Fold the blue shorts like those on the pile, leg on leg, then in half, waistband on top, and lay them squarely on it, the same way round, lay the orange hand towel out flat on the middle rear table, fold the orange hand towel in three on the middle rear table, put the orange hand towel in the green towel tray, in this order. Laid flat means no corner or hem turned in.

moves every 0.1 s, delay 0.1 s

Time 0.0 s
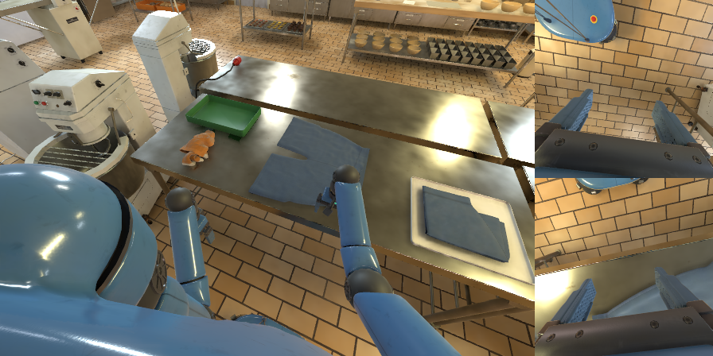C551 R562689357500600500409500542094e558636277 L438689335500600500409500542094e458656262 E524551

hold
E491499
E468497
E436495
E404492
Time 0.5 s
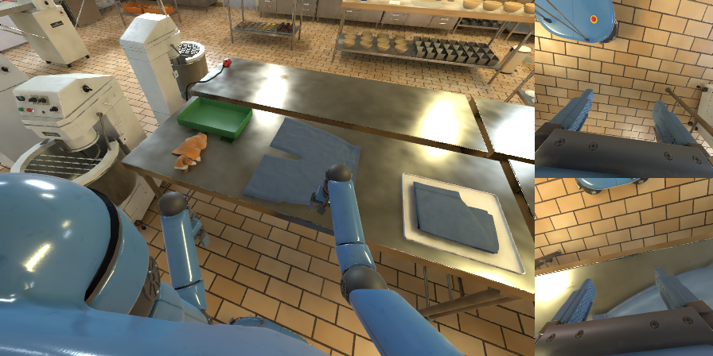C551 R553689361500600500406500535094e554636281 L431689330500600500406500535094e455656259 E520550

E379490
E365488
E364488
E377489
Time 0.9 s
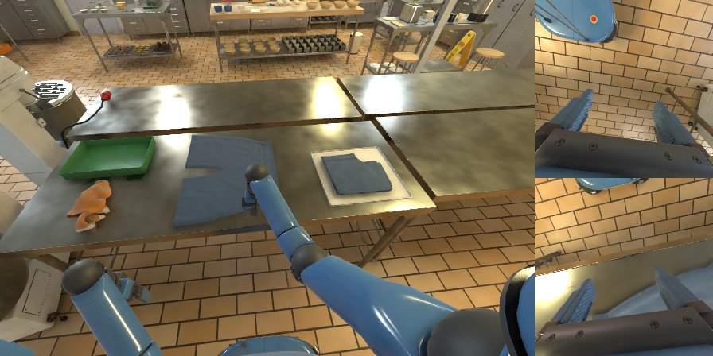C548 R482690369500600500401500484094e523637300 L391690282500600500401500484094e448657232 E491548

E401492
E436495
hold
hold
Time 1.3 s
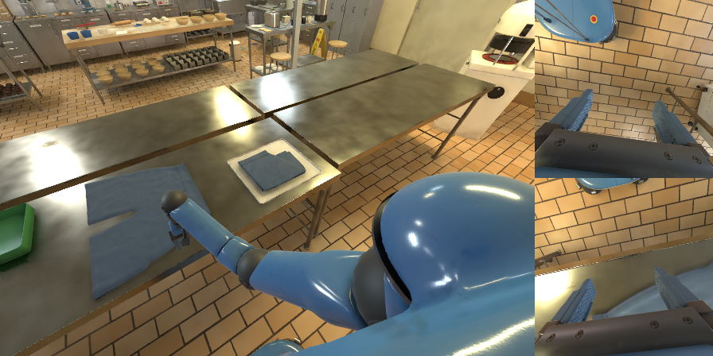C546 R428691350500600500416500446094e493638303 L379691234500600500416500446094e451658210 E467546

hold
hold
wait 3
E512504
E539513
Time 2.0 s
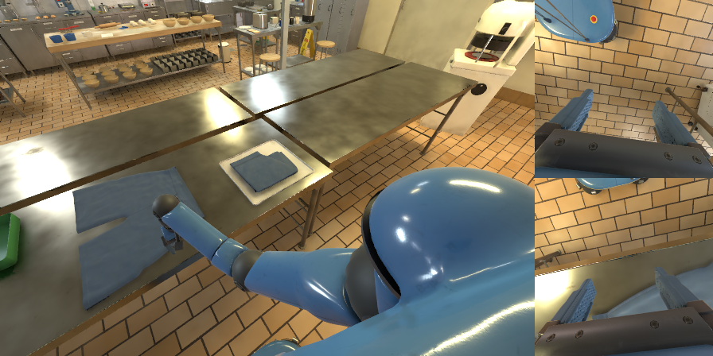C546 R425691348500600500417500444094e491638303 L379691231500600500417500444094e452658209 E466546

E572524
E598532
E606535
E595532
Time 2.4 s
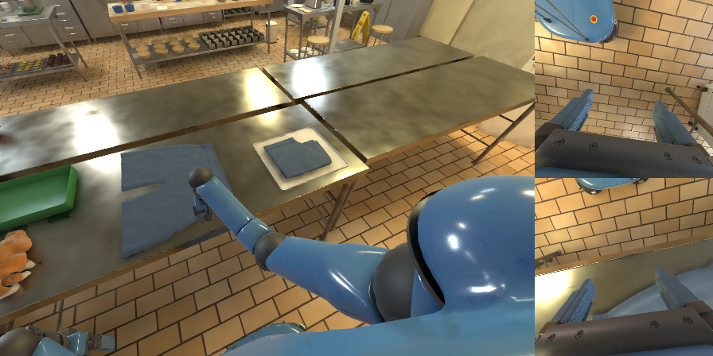C551 R456689364500600500406500466094e509636304 L383689262500600500406500466094e448656223 E480551

E566522
hold
hold
hold
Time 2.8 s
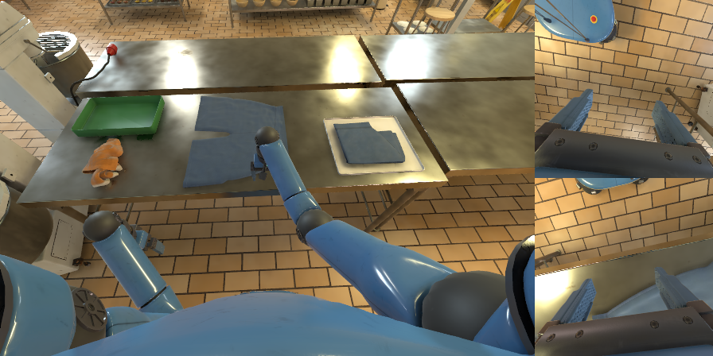C557 R503687372500600500400500499094e533634298 L400687300500600500400500499094e448654242 E499557

hold
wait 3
B501500500
B503501500
R500500500 B506502500
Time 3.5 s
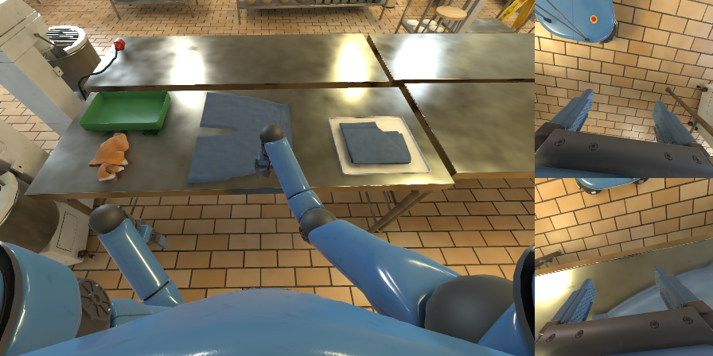C557 R505687372500600500400500501094e534634298 L401687302500600500400500500094e449654243 E500557

B510503500
B513503500
B516504500
L500500501 B518505500
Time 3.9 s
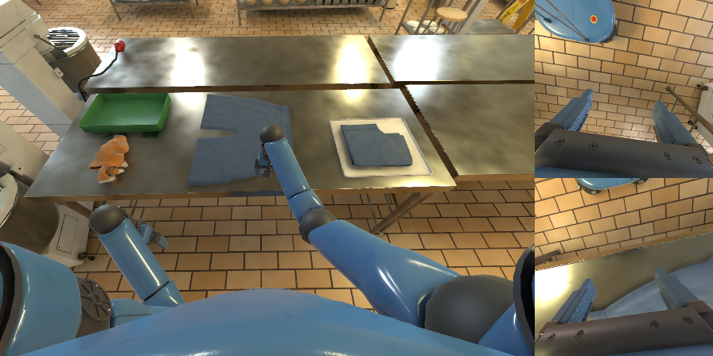C557 R505687373500600500400500501094e534634299 L401687302500600501400500500094e449654244 E500557

B521506500
B523507500
B526507500
B528508501
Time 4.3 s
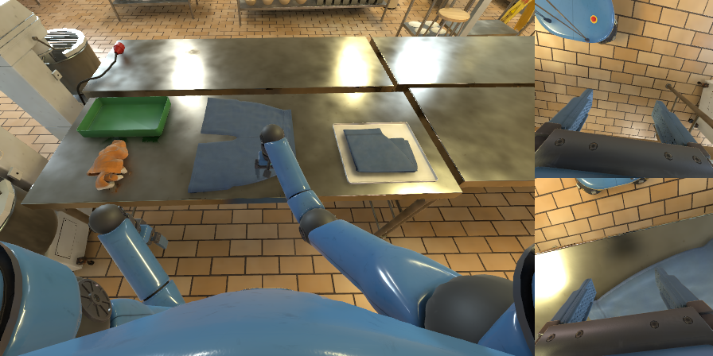C557 R505687372500600500400500501094e534634298 L401687302500600500400500500094e448654243 E500557

B530508501
B531509500
B533509500
B535510500
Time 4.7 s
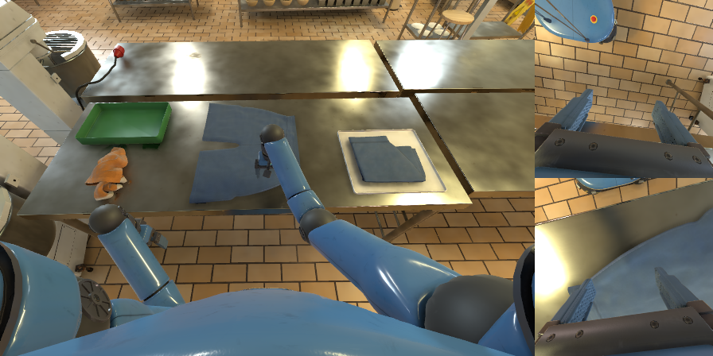C557 R505687372500600500400500501094e534634298 L401687302500600500400500500094e449654243 E500557

B536510500
B537510500
B538511501
B538511500
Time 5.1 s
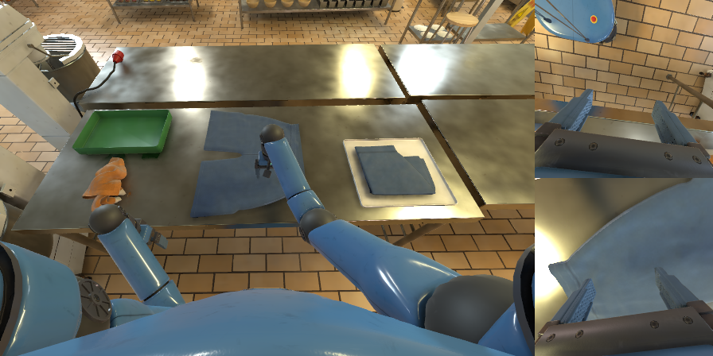C557 R505687372500600500400500501094e534634298 L401687302500600500400500500094e449654243 E500557

B538511500
B538510500
B539511501
B538511500
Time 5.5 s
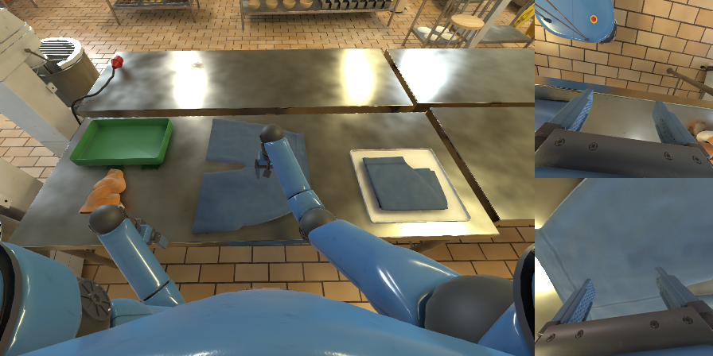C557 R505687372500600500400500501094e534634298 L401687302500600500400500500094e449654243 E500557

B537510500
B536510500
B535510501
B534509500
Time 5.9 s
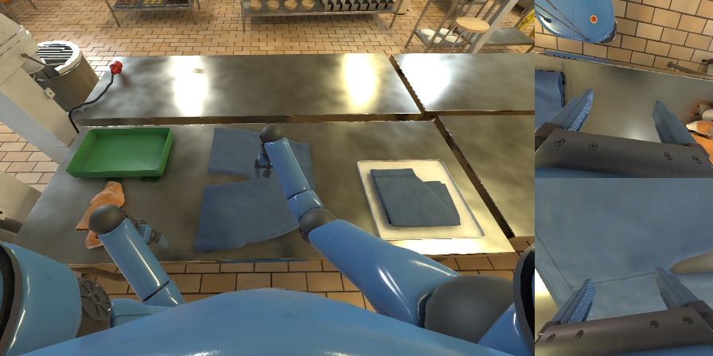C557 R505687372500600500400500501094e534634298 L401687302500600500400500500094e449654243 E500557

B532509500
B530509500
B528508500
B526507500
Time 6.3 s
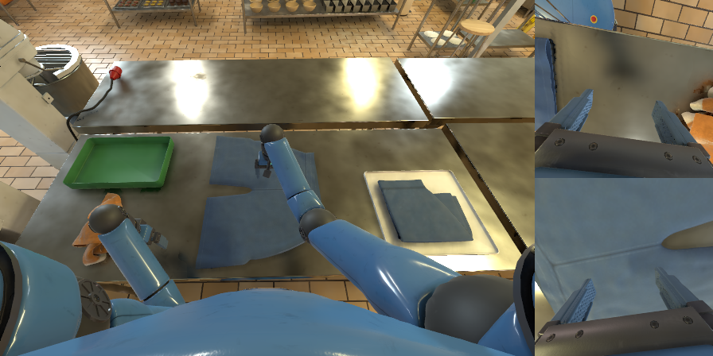C557 R505687372500600500400500501094e534634298 L401687302500600500400500500094e449654243 E500557

B524506501
B522506501
B519505500
B516505500
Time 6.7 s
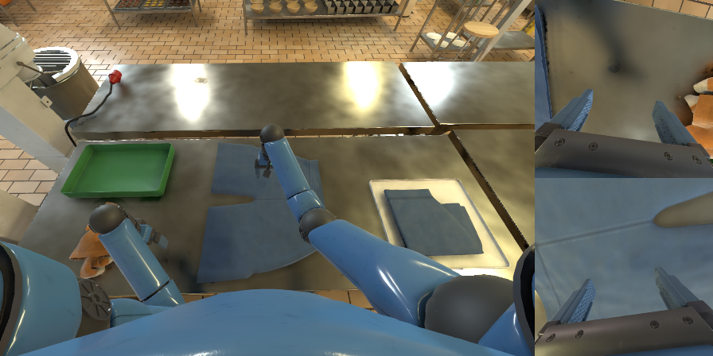C557 R505687372500600500400500501094e534634298 L401687302500600500400500500094e449654243 E500557

B513504500
B510503500
B507502500
B504501500
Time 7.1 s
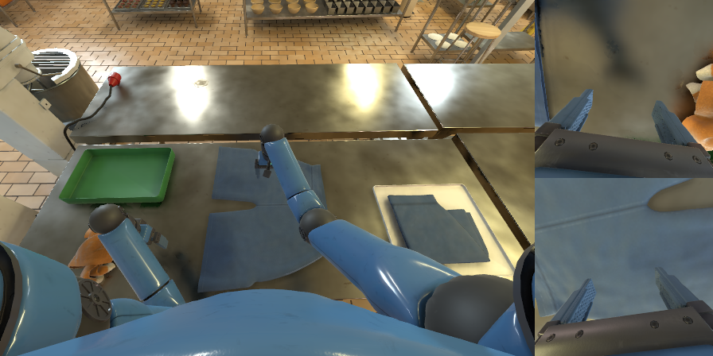C557 R505687372500600500400500501094e534634297 L401687302500600500400500500094e449654242 E500557

hold
hold
hold
hold
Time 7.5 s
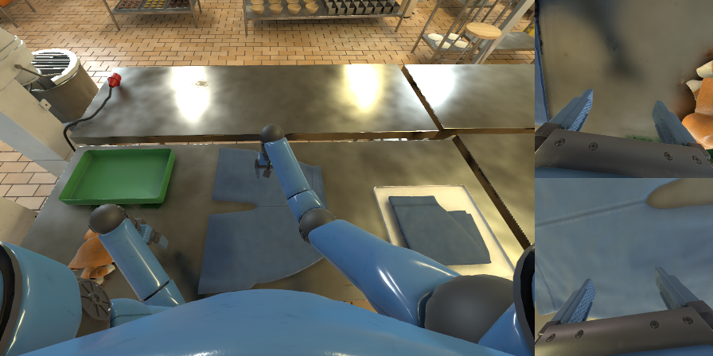C557 R505687372500600500400500501094e534634298 L401687302500600500400500500094e449654243 E500557

hold
R503498502 L504500508502500500500
R506495503501500500497 L508499516504500500500
R508493504 L511498520505500500500
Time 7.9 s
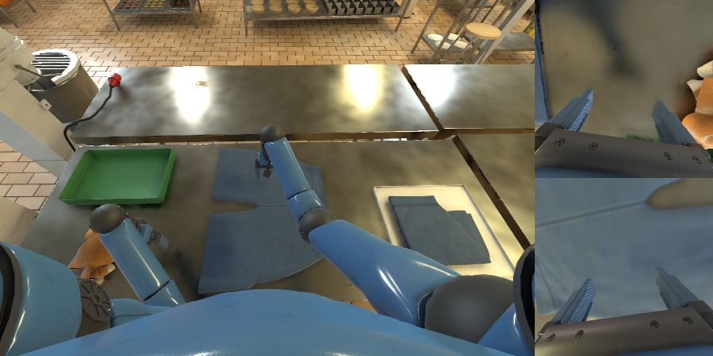C557 R505687373500600500400500501094e534634298 L402687303500600502400500500094e449654243 E500557

R509492503501500500500 L512498522505500500497
R510492504501500500500 L512498524506501500500
R510492504501500500497 L513498525507501499495
R510491505501500500500 L513497527506500499500
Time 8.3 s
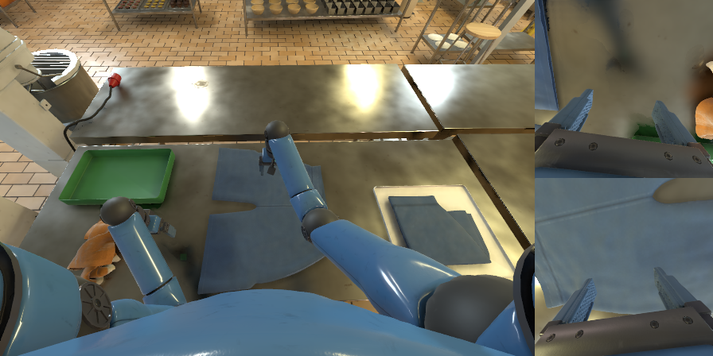C557 R509683374500600502400500500091e536634298 L406687313500600509400499501091e447654244 E500557

R510491505501500500500 L514497528506500500500
R511490505502500500500 L515496529505500500500
R513490505502500500495 L516494530503500500496
R513490506 L517493532
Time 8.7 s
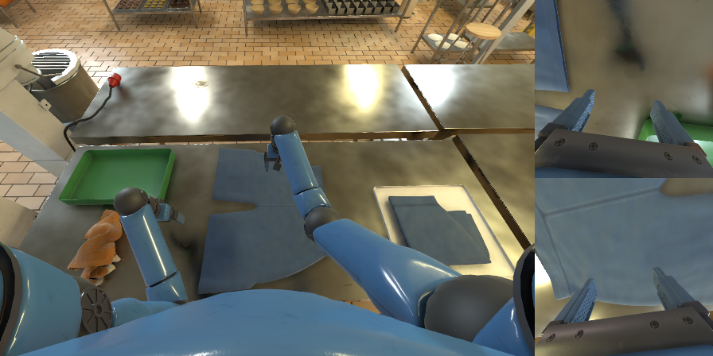C557 R514679376500600504400500500088e538634299 L413685325500598518400500501089e446654247 E500557

R513489506501500500500 L518492533501500500500
R513489506502500500500 L518491534
R514489506502500499496 L519490534502500499496
R514489507 L519488534
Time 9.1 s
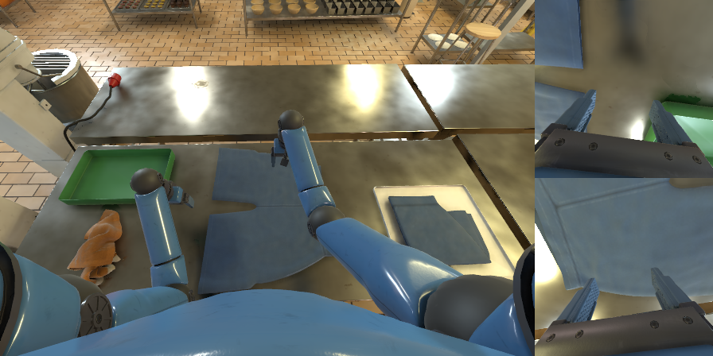C557 R519675379499600506400499500083e540634300 L421682340500598519400499501085e443653258 E500557

R514488507502501500497 L519487535502500500500
R514488506 L519486536
R515488506502500500500 L518486536502500500496
R515488507 L518486536
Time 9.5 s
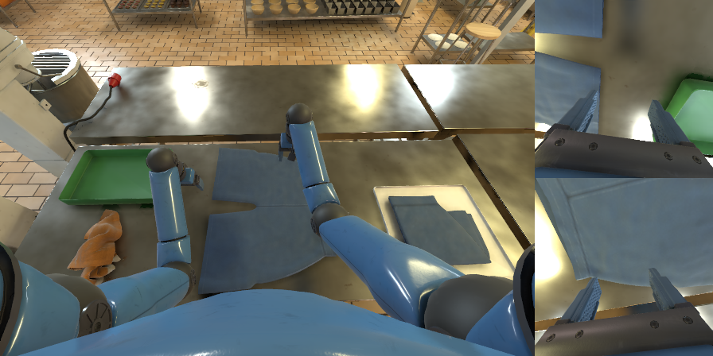C557 R526670382500600509400500501076e542633302 L429677356500598521400500501081e442650271 E500557

R514488506502500500495 L517486536502500499497
R514488506503500500500 L516486536
R514488506503500500500 L515486535501500500497
R514488507503500500500 L514485535
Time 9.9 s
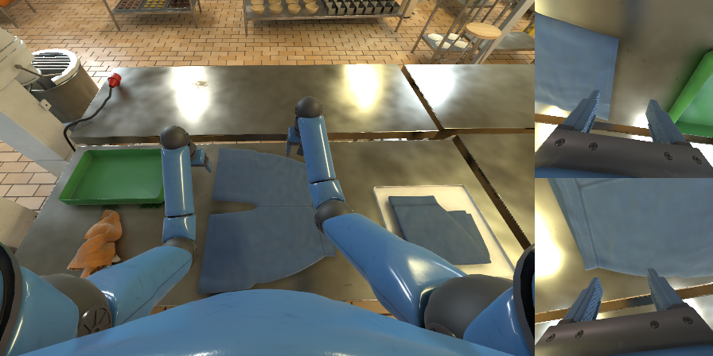C557 R532664385500599512400500501071e545632303 L437671372500597523400500501074e443645285 E500557

R514489507502500500496 L513485535
R514489506502500500500 L513486534
R514489506502500500500 L512486533501501500495
R513490505503500500500 L512485532
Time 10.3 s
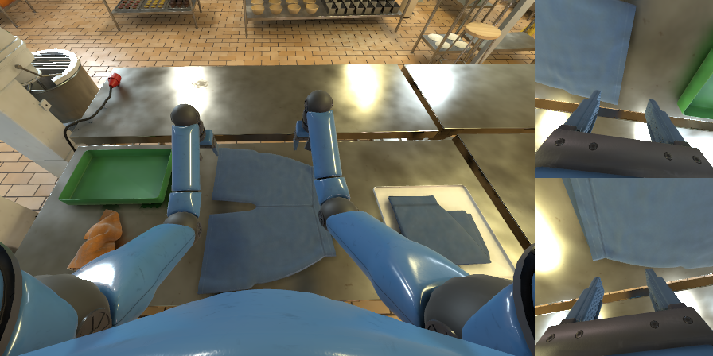C557 R538659388500599516400500501067e547631305 L443665387500597523400500501071e445637299 E500557

R512490505503500499496 L511485531
R512491505502500499500 L509486530
R511491505502500500500 L509486528500500500496
R510491504 L508487527
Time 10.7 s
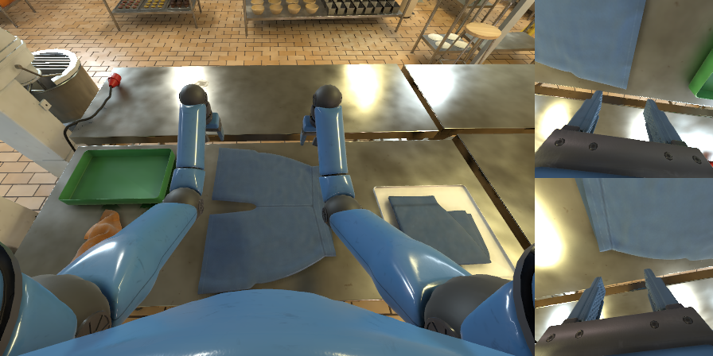C557 R544655390500598520400500501063e550630306 L447658401500597524400500501066e447626311 E500557

R510491504502500500496 L508487525
R510492504502500500500 L507488523
R509493504502500500500 L506489522501500500496
R508493503 L505489520
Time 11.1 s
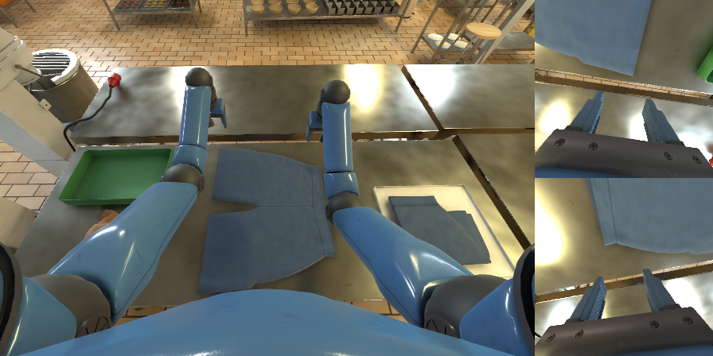C557 R548652392500597522400500501059e552629307 L451653413500597524400500501062e449614321 E500557

R507494502501500500500 L504490517
L503494510
R501499501
hold
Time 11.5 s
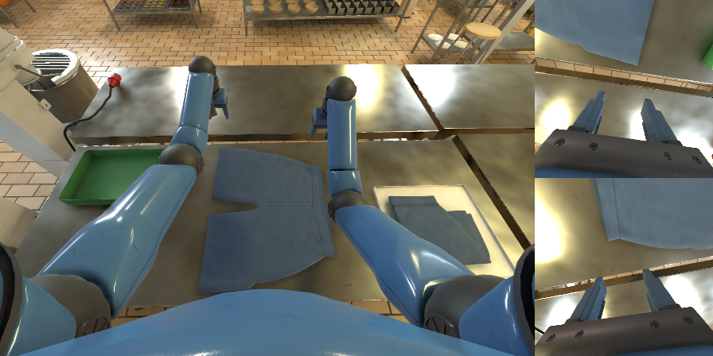C557 R551649393500597524400500501059e553629308 L453649420500597524400500501058e450604327 E500557

hold
hold
hold
R500501499 L500501499
R500505499e500506499 L500505500e500505500
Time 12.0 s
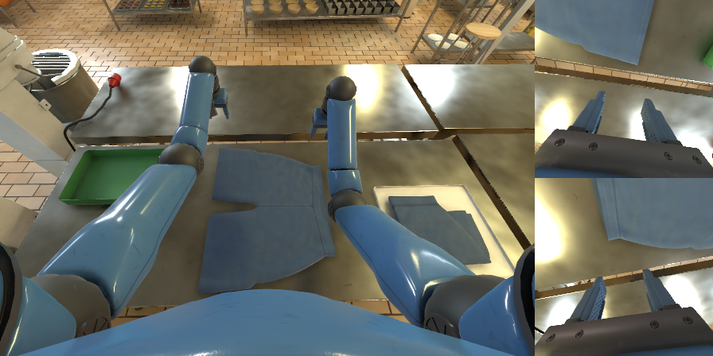C557 R551649394500597524400500501059e553628308 L453649420500597524400500501058e450604327 E500557

R500511500e500512500 L500511500e500511501
R500517500e500518500 L500517500e500517500
R500522500e500521499 L500521500e500520500
R500525500e500522498 L500525500e500521500
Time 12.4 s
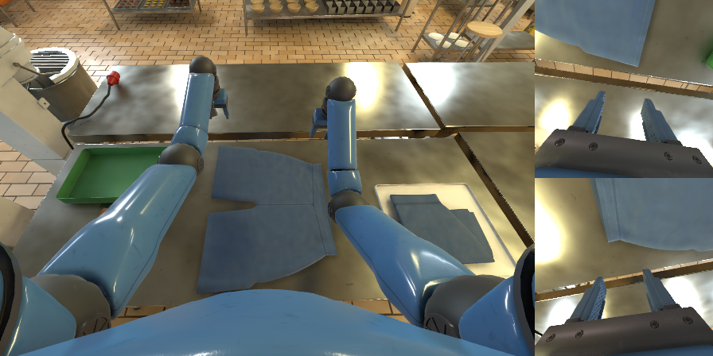C557 R551650394500597524400500501059e553629308 L453650420500597524400500501058e450604327 E500557

R500524500e500521499 L500524500e500521500
R500521499e500521499 L500520499e500520500
R500518499e500520500 L500517499e500519500
R500517500e500519500 L500518500e500519500
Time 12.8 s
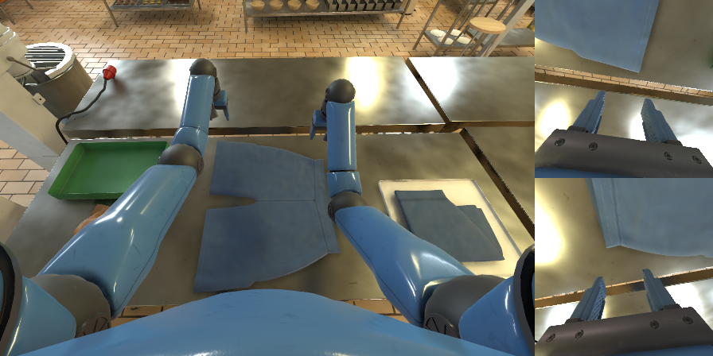C557 R551652393500597524400500501059e553629307 L453651420500597524400500501058e450604326 E500557

R500519500e500520500 L500519500e500519500
R500519500e500520500 L500518500e500519500
R500519500e500520500 L500519500e500519500
R500518500e500520500 L500519500e500519500
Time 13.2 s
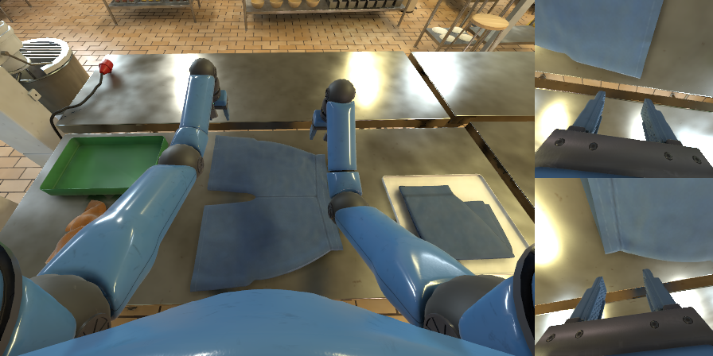C557 R551651394500597524400500501059e553629307 L453651420500597524400500501058e450604326 E500557

R500519499e500520500 L500519499e500520500
R500519499e500520500 L500519499e500520500
R499519499e500520500 L500519499e500519500
R499518500e500519500 L500518500e500518500
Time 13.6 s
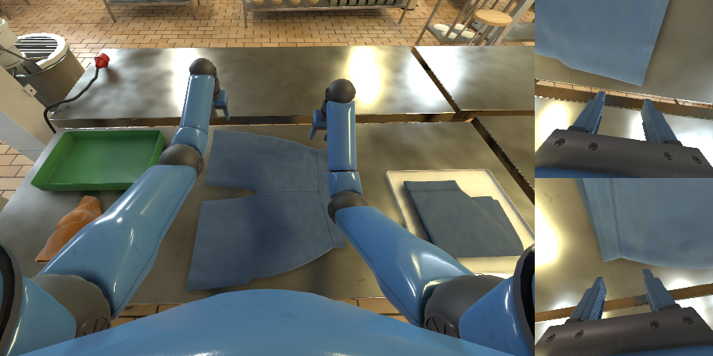C557 R551651393500597524400500501059e553629307 L453651420500597524400500501058e450604326 E500557

R500518500e500519500 L500517500e500518501
R500516500e500519501 L500516500e500519501
R500512500e500518502 L500512500e500518501
R500506500e500511502 L500507500e500511501
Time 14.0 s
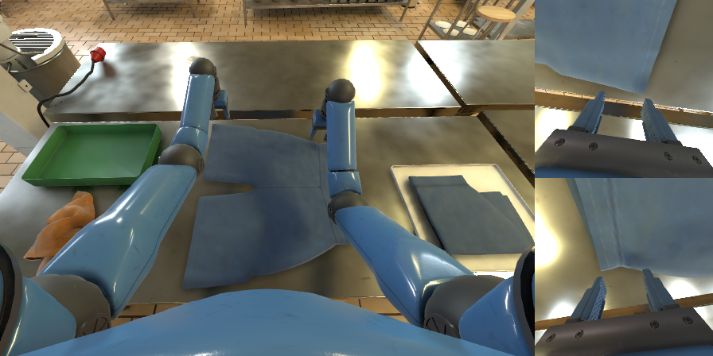C557 R551651394500597524400500501059e553629308 L453651420500597524400500501058e450604326 E500557

hold
hold
L500500498
hold
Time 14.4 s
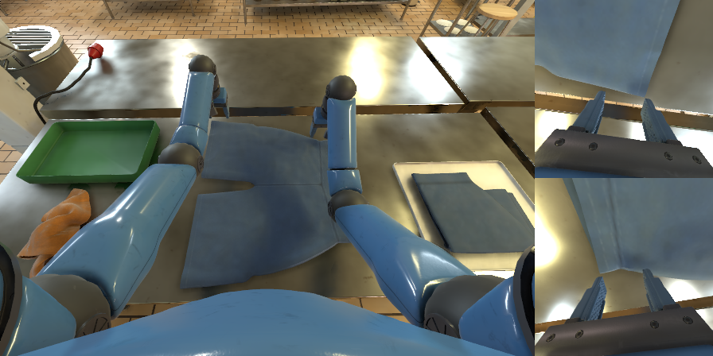C557 R551649394500597524400500501059e553628308 L453649420500597524400500501058e450604327 E500557

hold
R501503499499500500500 L499503500499500500500
R501506499498500500500 L499506500
R501509499496500500500 L500507500498500500500
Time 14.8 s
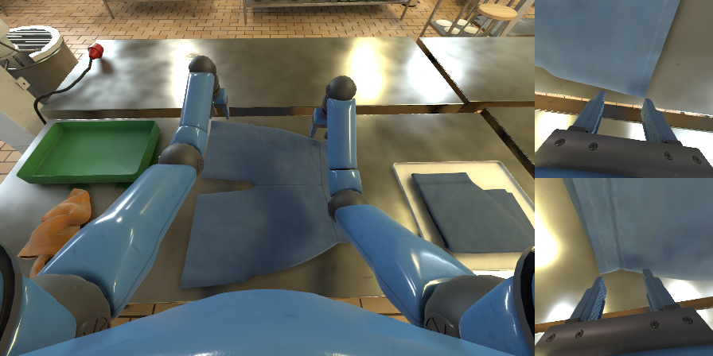C557 R551650393500597523400500501059e553628308 L453650420500597524400500501058e450604327 E500557

R501509499495500500500 L500509500
R502510499495500500500 L500510500498500500500
R502511499496500500500 L499510500498499500500
R501510499496500500500 L499509501498499500500
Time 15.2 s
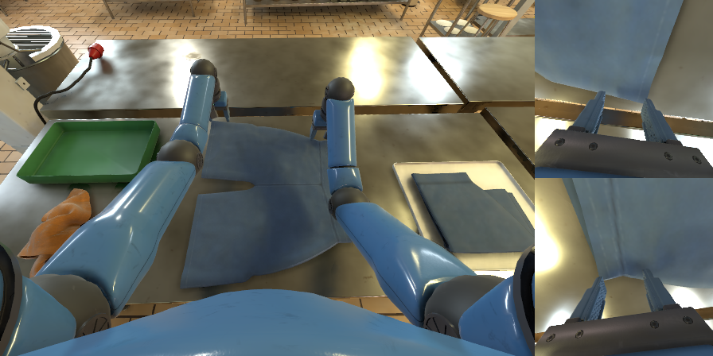C557 R552654393500599517400500501059e553627310 L453654420500598521400500501058e450601328 E500557

R501509499495500500500 L499509499498500500500
R501508499496500500500 L500507499498500500500
R501507499497501500500 L500507499
hold
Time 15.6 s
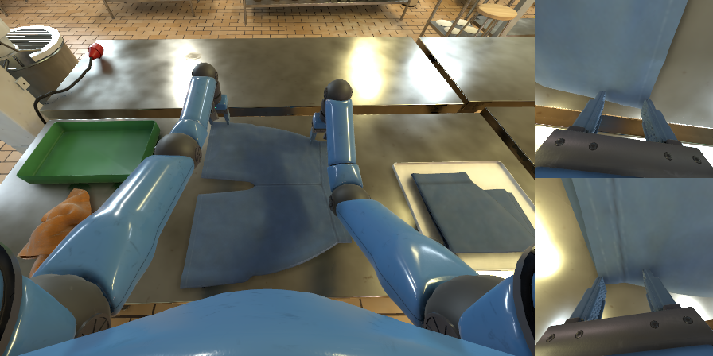C557 R552658393500599510400500501059e554625311 L452658420500598518400500500058e450597330 E500557

L500501500
hold
hold
R500502500 L500501500
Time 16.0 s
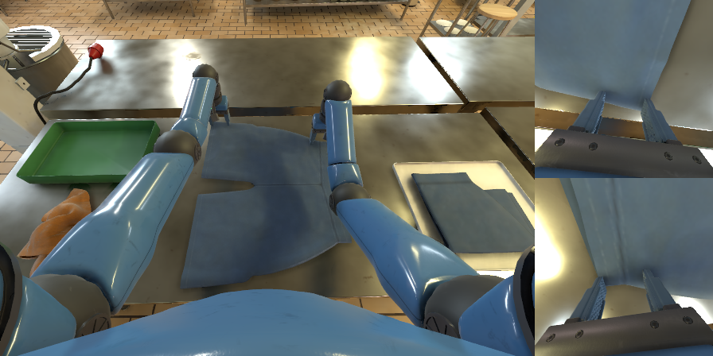C557 R553659393500600509400500502059e554625311 L452659420500598517400500500058e450596330 E500557

R500504500 L500503500
hold
R500501500500500500497
hold
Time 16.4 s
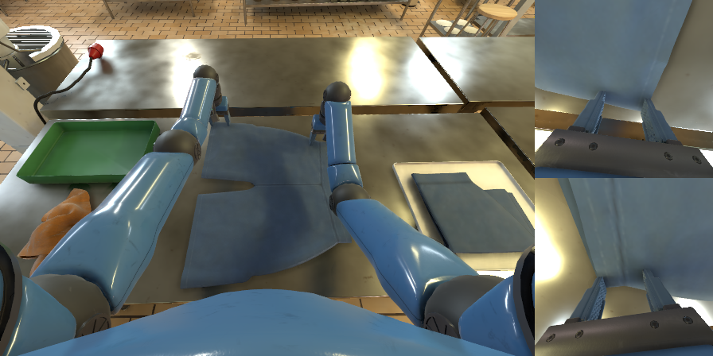C557 R553660393500600509400500502059e554625311 L452660420500598517400500500058e450596330 E500557

hold
R500499499500500500496
R500499499500500500509
R500500500
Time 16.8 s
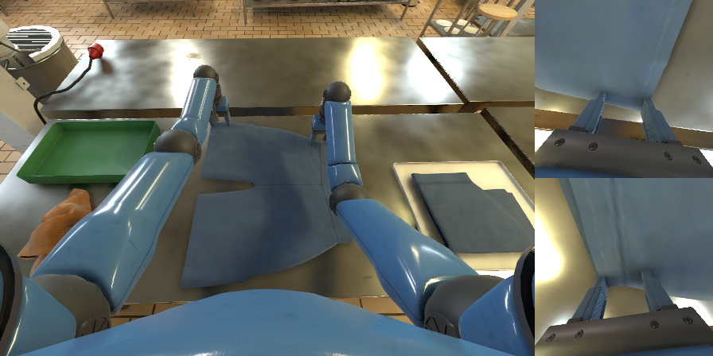C557 R553660393500600509400500502055e554625311 L452660420500598517400500500058e450596330 E500557

hold
hold
hold
R500501499 L500502500
R500502499 L500503500
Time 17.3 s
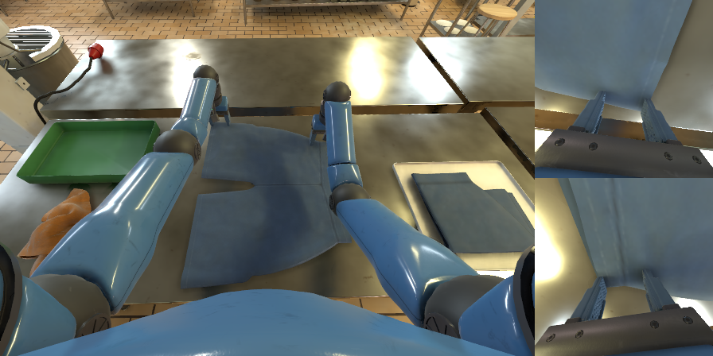C557 R553660393500600509400500502058e554625311 L452660420500598517400500500058e450596330 E500557

R500502500
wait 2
R500502500 L500502500
R500503500
L500502499
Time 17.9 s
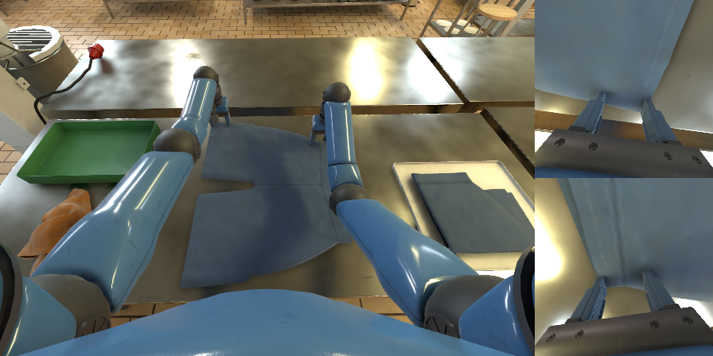C557 R553661393500600509400500502058e554625311 L452660420500598518400500500058e450596330 E500557

hold
hold
R499503500500500500493 L501502500499500499493
R498503500500500500490 L503502500499500499490
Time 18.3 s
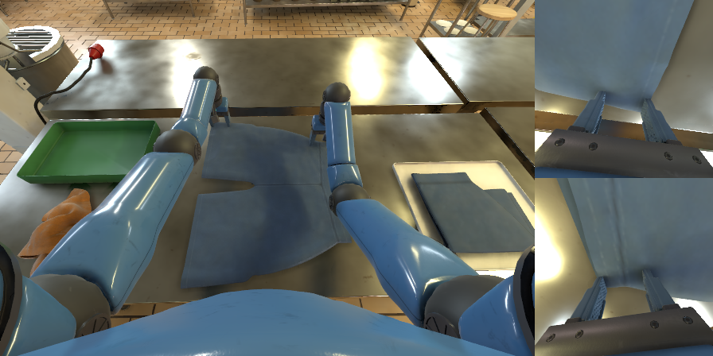C557 R553661393501600509400500502058e554625312 L452660420500598518400500500058e450596330 E500557

R497503500500499500490 L503502500500500500490
R496503500500499500490 L504502501
R496503500 L504502501
R496503500500500501490 L503502500500500500490
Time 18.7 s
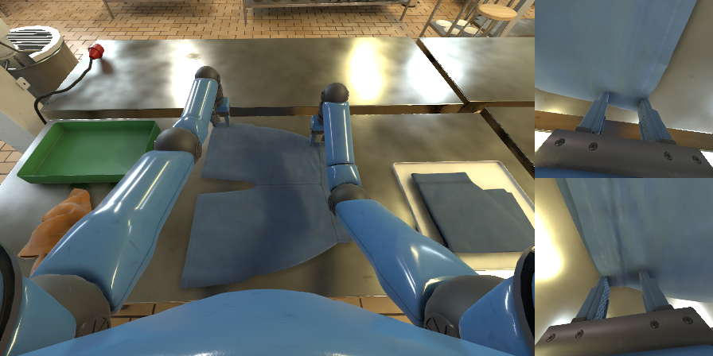C557 R551661393501600509400501501048e553625312 L454660420500598517400500500048e450595331 E500557

R496503500500500501490 L503502500500500500490
R497503501500500500490 L503502500500500500490
R497503501500500500490 L504502500
R497503500500500500490 L504502501
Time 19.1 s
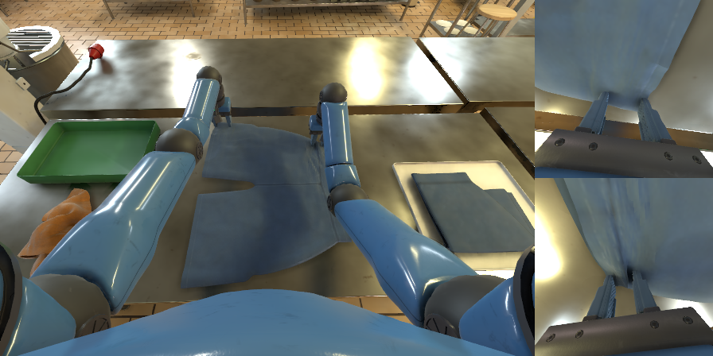C557 R550661393501600509400501501029e552625312 L455660420500598518400500500042e451596331 E500557

R497503500 L503502501499500499490
R497503501499500500492 L503502500500500499490
R496503501 L503502500500500500490
R496503500500500501494 L504502501500500500490
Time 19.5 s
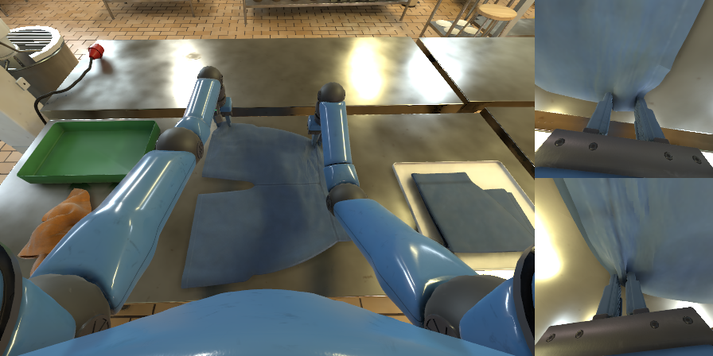C557 R549661393501600509400501501013e552625312 L456660420500598517400500500030e451595331 E500557

R495503500500500501494 L505502501500500500490
R495503500500500500495 L506502500500500500490
R496503500500500500495 L504502500500500500490
L502502501500500500490
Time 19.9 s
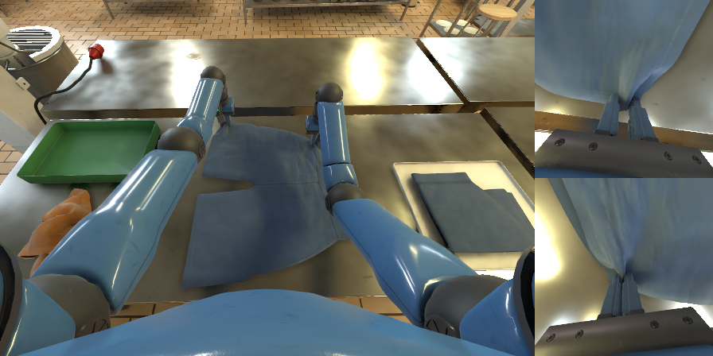C557 R547661393501600509400501501005e551625312 L458660420500599517400500500019e452595331 E500557

L501502501500500500491
L500502500500500500494
R499503501500500500490 L499502500500500500495
L499502501500500499495
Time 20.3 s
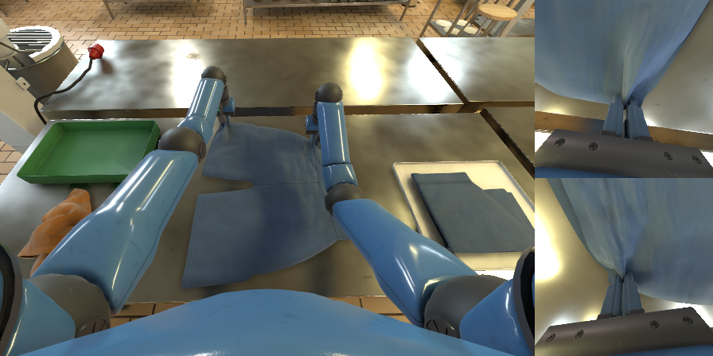C557 R547661393500600509400500501005e551625312 L458660420500598517400500500010e453595331 E500557

L499502501500500500495
hold
hold
hold
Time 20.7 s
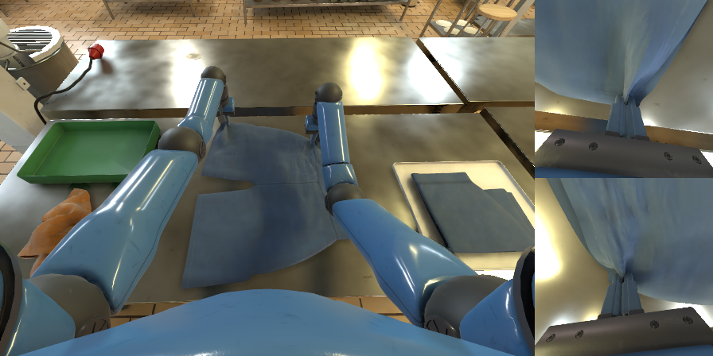C557 R547661393501600509400501501005e551625312 L458660420500598517400500500004e453595331 E500557

L500502501500500500490
hold
hold
R500502496501500501500 L500498496501501500500
R500500491502500501500 L500493491502501500500
